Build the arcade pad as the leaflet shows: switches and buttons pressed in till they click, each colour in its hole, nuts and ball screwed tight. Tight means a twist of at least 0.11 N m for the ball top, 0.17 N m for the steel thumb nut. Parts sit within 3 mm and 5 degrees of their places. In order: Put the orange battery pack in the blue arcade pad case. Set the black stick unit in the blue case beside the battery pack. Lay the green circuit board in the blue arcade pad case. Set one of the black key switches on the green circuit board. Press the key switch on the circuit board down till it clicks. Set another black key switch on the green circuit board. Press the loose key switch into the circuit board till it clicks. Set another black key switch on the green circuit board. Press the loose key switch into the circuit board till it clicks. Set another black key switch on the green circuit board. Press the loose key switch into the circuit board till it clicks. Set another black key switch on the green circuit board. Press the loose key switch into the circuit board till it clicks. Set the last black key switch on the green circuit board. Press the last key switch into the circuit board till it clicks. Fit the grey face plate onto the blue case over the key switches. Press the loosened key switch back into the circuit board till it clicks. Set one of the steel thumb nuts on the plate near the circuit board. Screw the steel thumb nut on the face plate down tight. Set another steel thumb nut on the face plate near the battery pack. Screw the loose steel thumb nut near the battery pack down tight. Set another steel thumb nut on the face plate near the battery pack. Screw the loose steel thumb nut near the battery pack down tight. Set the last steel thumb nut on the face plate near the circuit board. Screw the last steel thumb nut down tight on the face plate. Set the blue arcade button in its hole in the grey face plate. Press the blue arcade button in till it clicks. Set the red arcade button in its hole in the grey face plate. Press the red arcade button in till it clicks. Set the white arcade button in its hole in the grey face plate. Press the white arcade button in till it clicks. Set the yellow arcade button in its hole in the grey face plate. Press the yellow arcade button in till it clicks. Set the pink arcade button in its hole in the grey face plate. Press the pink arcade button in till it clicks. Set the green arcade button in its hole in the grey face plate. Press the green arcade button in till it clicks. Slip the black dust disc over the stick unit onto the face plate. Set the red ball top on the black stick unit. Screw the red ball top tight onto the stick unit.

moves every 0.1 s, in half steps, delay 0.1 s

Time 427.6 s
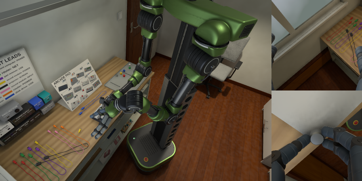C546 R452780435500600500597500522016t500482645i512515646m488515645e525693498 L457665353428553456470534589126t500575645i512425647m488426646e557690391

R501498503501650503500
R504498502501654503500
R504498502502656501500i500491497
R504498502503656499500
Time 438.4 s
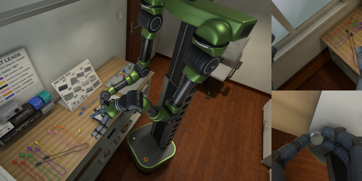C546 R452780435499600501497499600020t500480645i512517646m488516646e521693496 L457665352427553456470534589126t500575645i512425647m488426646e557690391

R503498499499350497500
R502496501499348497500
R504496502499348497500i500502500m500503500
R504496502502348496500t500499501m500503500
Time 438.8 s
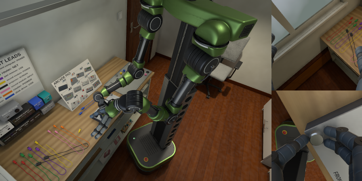C546 R452780435498600500425499567024t500478644i512520646m488519646e510691489 L457665353428553456470534589126t500575645i512425647m488426646e557690391

R505498503502350496500
R504498502504350497500t500500501
R504498502504350497500i500501500m500501500
R504496502503350499500t500499500
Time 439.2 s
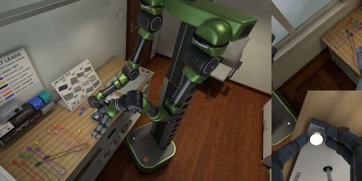C546 R452780435499600499400499491027t500477645i512521646m488521646e500688481 L457665353428553456470534589126t500575645i512425647m488426646e557690391

R504496502503350499500t500499500
R503496504503350499500
R503498504503348499500
R503498504503348499500
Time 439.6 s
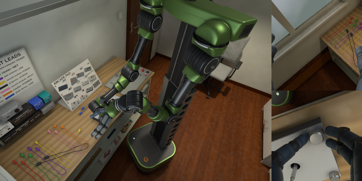C546 R452780435499600499438498421028t500477645i512522646m488522646e499686475 L457665352427553456470534589126t500575645i512425647m488426646e557690391

R504498502504350502500
R502498501504350502500
R502498501502350501500
R501498503502350501500
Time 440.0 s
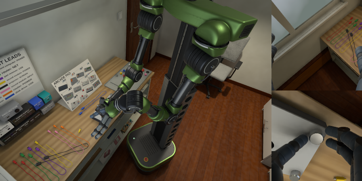C546 R452780435500600499516499401028t500477645i512522646m488522646e506688477 L457665352427553456470534589126t500575645i512425647m488426646e557690391

R501498503502350501500
R501498503501348503500
R501498503499348502500
R502498501499350502500
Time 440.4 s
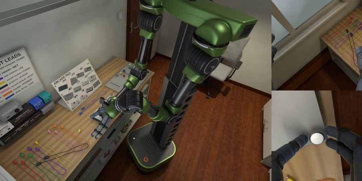C546 R452780435501600500583499444028t500477645i512522646m488522646e515692486 L457665352427553456470534589126t500575645i512425647m488426646e557690391

R502498501498356504500
R502498501496364503500
R502500501496376503500
R500500500496392503500
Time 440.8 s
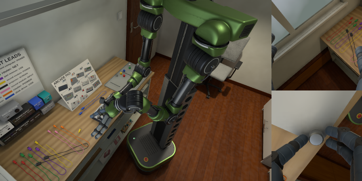C546 R452780435502600502598498519028t500477645i512522646m488522646e523693496 L457665353427553456470534589126t500575645i512425647m488426646e557690391

R496498498496424503500
hold
R497498501496482503500
hold
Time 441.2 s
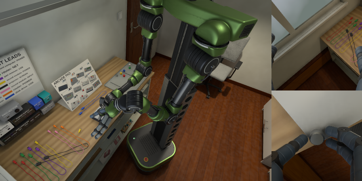C546 R452780435500600501583499556028t500477645i512522646m488522646e526693499 L457665353427553456470534589126t500575645i512425647m488426646e557690391

hold
R502498501
Rt500502500i500498500m500497500
R502498501500502500500t500504500i500496500m500496500
R502498501500506500500m500496500
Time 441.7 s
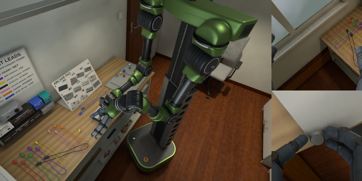C546 R452780435500600500582501557028t500477645i512522646m488522646e526693500 L457665353427553456470534589126t500575645i512425647m488426646e557690391

R502498501500510500500t500504500i500496500m500496500
R502498501500516500500t500504500i500496500m500496500
R502500501500530500500t500503499i500499500m500498500
R502500501500546500500t500508497i500495498m500495498
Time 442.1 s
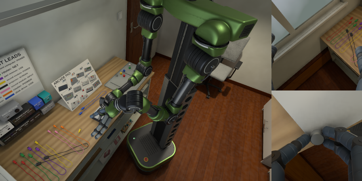C546 R452780435500600500584500554019t500481645i512517646m488517646e526693499 L457665352427553456470534589126t500575645i512425647m488426646e557690391

R502500501500572500500t500514494i500491497m500491496
R502498501500596500500t500514494i500491497m500490496
R501498503500620500500t500515494i500490497m500490496
R501498503500636500500i500491497m500490497
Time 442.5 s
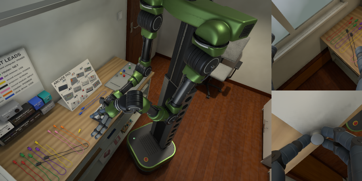C546 R452780435501600500597499524016t500482644i512515645m488515645e524693498 L457665353428553456470534589126t500575645i512425647m488426646e557690391

R501498503501648503500
R502498501501654503500
R502498501504656502500
R504498502503656499500
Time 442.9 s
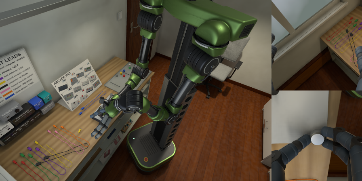C546 R452780435500600499587499450015t500483644i512515646m488515646e518692490 L457665353427553456470534589126t500575645i512425647m488426646e557690391

R504498502503656499500
R504498502501656498500
R502496501501656498500
R503496499502654496500
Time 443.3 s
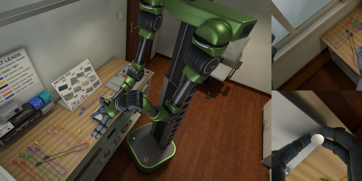C546 R452780436499600499520499402015t500483644i512515646m488515646e508689479 L457665353427553456470534589126t500575645i512425647m488426646e557690391

R503498499502654496500
R503498499500656496500
R503498499499656497500
R503498499499656497500
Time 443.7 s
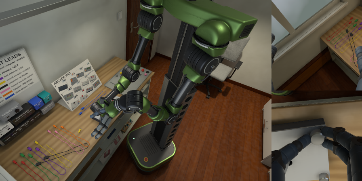C546 R452780435499600500441499419015t500483644i512515646m488515646e499686474 L457665352427553456470534589126t500575645i512425647m488426646e557690391

R501498498498656499500
R501498498496656498500
R500498500496656498500
R500498500496656498500
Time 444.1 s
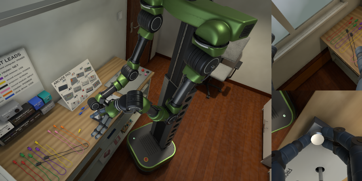C546 R452780435498600501400499490015t500483644i512515646m488515646e499687479 L457665352427553456470534589126t500575645i512425647m488426646e557690391

R500498500496658498500
R500498500496658500500
R500498500496658500500
R500498500497656501500
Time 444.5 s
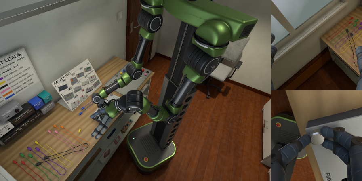C546 R452780435500600502427499568015t500483644i512515646m488515646e507691488 L457665352427553456470534589126t500575645i512425647m488426646e557690391

R499498502497654501500
R499498502496650503500
R500496500496622505500
R500496500496578505500
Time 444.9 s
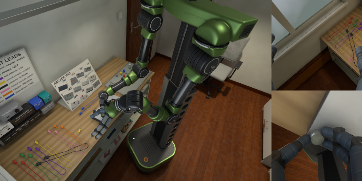C546 R452780435501600502501498600015t500483644i512515646m488515646e520693495 L457665352427553456470534589126t500575645i512425647m488426646e557690391

hold
hold
hold
hold
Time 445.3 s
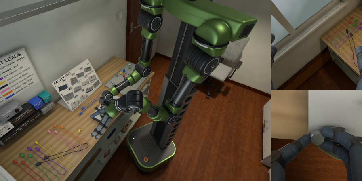C546 R452780435500600500534500594015t500483644i512515646m488515646e524693498 L457665353427553456470534589126t500575645i512425647m488426646e557690391

R502498501499498502500t500513495
R501496503500486500500t500506498i500495498m500495498
R501496503500468500500t500499500i500501500m500501500
R501496503500430500500t500498500i500502500m500502500
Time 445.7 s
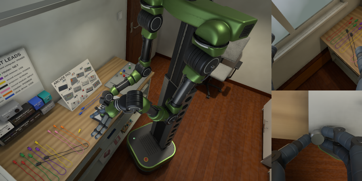C546 R452780435500600500533500595016t500482644i512515646m488515646e524693498 L457665353427553456470534589126t500575645i512425647m488426646e557690391

R502496501500394500500t500498500i500503500m500503500
R502498501500368500500t500498500i500503500m500503500
R503498499498356499500
R502498501499352497500
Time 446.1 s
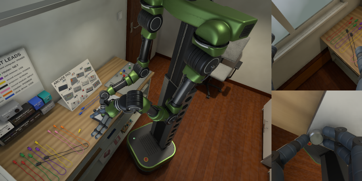C546 R452780435499600501486499599022t500479645i512518646m488518646e519693495 L457665353427553456470534589126t500575645i512425647m488426646e557690391

R502498501499350497500m500501500
R502496501501350498500i500502500m500503500
R504496502502350496500t500499500
R504496502502350496500
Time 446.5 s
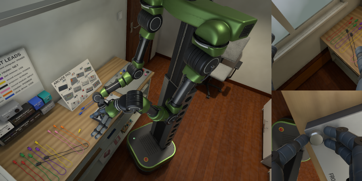C546 R452780435498600500419499559024t500478645i512520646m488520646e507690487 L457665353427553456470534589126t500575645i512425647m488426646e557690391

R504498502504350497500
R504498502503348499500i500501500
R504498502503348499500
R503496504503348499500t500499500
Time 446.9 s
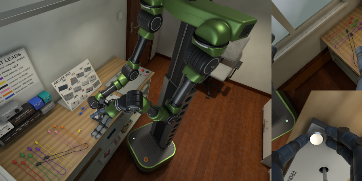C546 R452780435499600499402499481027t500477645i512521646m488522646e498687479 L457665352428553456470534589126t500575645i512425647m488426646e557690391

R503496504503350499500
R503498504504350500500m500501500
R502498501504350500500
R502498501502350501500
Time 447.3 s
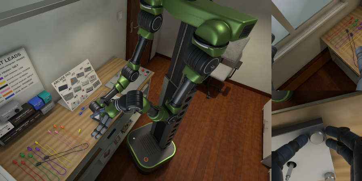C546 R452780435500600499447499415028t500477645i512522646m488522646e500686475 L457665352427553456470534589126t500575645i512425647m488426646e557690391

R502498501502350501500
R501498503502350501500
R501498503502350501500
R501498503501350503500
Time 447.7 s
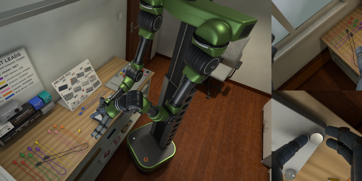C546 R452780435501600499526499403029t500477645i512522646m488523646e508689479 L457665352427553456470534589126t500575645i512425647m488426646e557690391

R502498501501348503500
R502498501499348502500
R502498501499350502500
R502498501496356503500
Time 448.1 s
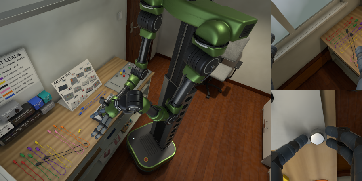C546 R452780435501600501588499453029t500477645i512522646m488523646e518692489 L457665352427553456470534589126t500575645i512425647m488426646e557690391

R502498501496364503500
R500500500496376503500
R498500499496392503500
R496498498496424505500
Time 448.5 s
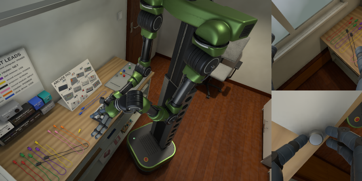C546 R452780435502600502596498527029t500477645i512522646m488523646e524693498 L457665353427553456470534589126t500575645i512425647m488426646e557690391

Rt500500501
hold
hold
hold
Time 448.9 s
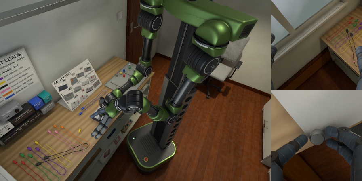C546 R452780435500600500582500557029t500476645i512522646m488523646e526693499 L457665352427553456470534589126t500575645i512425647m488426646e557690391

hold
R502500501500502500500t500504500i500498501m500497501
R502500501500506500500t500506500i500496501m500496501
R502498501500510500500i500496500m500495500
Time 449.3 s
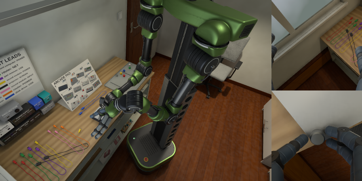C546 R452780435499600500582501557026t500478646i512521647m488522647e526693499 L457665353427553456470534589126t500575645i512425647m488426646e557690391

R502500501500516500500t500504500i500495500m500494500
R502500501500530500500t500504498i500497499m500497499
R503500504501548498500t500509496i500494498m500495498
R503500504500574500500t500513495i500492497m500493497
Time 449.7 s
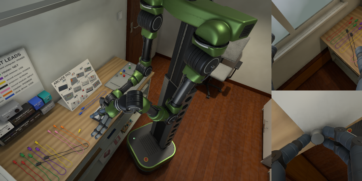C546 R452780435500600500587500550019t500481646i512517647m488517647e526693499 L457665352427553456470534589126t500575645i512425647m488426646e557690391

R503498504500598500500t500514494i500491496m500492496
R503498504500622500500t500515494m500492497
R503498504500640500500t500516494i500490497m500491497
R504498502501652503500
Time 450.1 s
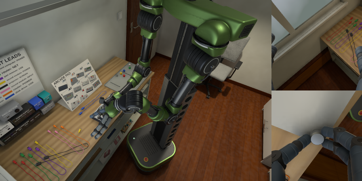C546 R452780435501600500600499506016t500483645i512515646m488515645e523693496 L457665352428553456470534589126t500575645i512425647m488426646e557690391

R504498502502658501500
R504498502504662502500i500490496
R504498502503662499500
R504498502503662499500
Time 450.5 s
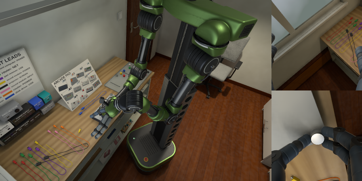C546 R452780435500600498564499423015t500483645i512516646m488515646e515691486 L457665353427553456470534589126t500575645i512425647m488426646e557690391

R504498500501660498500
R504498500501660498500
R503498499502660496500
R503498499500662496500
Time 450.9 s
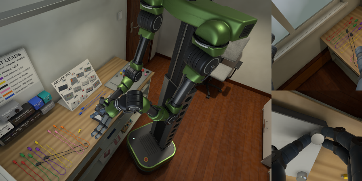C546 R452780436498600499482499402015t500483645i512516646m488515646e505688476 L457665353427553456470534589126t500575645i512425647m488426646e557690391

R503498499500662496500
R503498499499662497500
R501498498499660497500
R501498498498662499500
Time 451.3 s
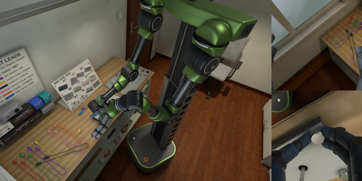C546 R452780436499600500413499450015t500483645i512516646m488515646e498686475 L457665352427553456470534589126t500575645i512425647m488426646e557690391

R501498498498662499500
R501498498496662498500
R501498498496660500500
R500498500496628500500
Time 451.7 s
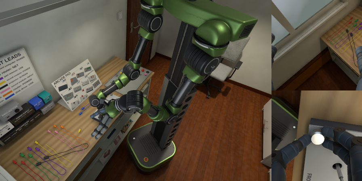C546 R452780435499600501406499533015t500483645i512515646m488515646e501688482 L457665352427553456470534589126t500575645i512425647m488426646e557690391

R500496500496582500500
hold
hold
hold
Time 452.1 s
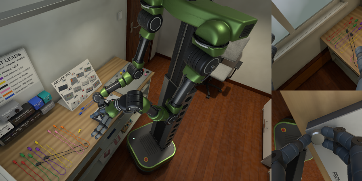C546 R452780435500600500430500571015t500483645i512516646m488515646e508691488 L457665352427553456470534589126t500575645i512425647m488426646e557690391

hold
R500496500500510500500
R499498502500524500500t500519492i500487495m500488496
R499498502500550500500t500520491i500486494m500487495
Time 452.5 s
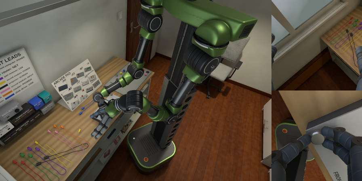C546 R452780435500600500432500573015t500483645i512515646m488516646e509691489 L457665352427553456470534589126t500575645i512425647m488426646e557690391

R499498502500576500500
R499498502500594500500
R501498503499604502500
R501498503499608502500
